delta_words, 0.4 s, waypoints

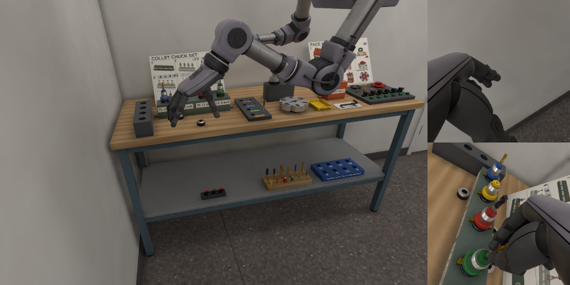R 14 357 1322, 2 100 0, -100 2 7, 0, tips 15 38 124, 21 53 125, 5 52 125, -12 41 59, -27 39 54. L -64 272 625, 0 100 0, 99 0 17, 96, tips 15 12 123, 26 -105 124, 5 -106 125, -16 -106 122, -40 -102 103. Base. Camera 1357, -2 49 87, 100 5 0

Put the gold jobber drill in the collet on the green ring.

R down 10 open 1t501505498i500497499m500498499r500500501l500500500 L right 0 B500500500
